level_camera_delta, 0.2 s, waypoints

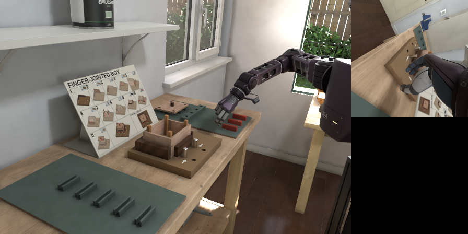R 211 451 1125, -40 89 21, -47 0 -88, 34, tips 13 16 104, 20 63 105, 6 63 105, -8 34 55, -18 33 50. Base. Camera 549, 2 37 93, 100 -5 0

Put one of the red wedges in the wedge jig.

R536513542498500495501t500500500i500500500m500500500r500500500l500500500 B500500500
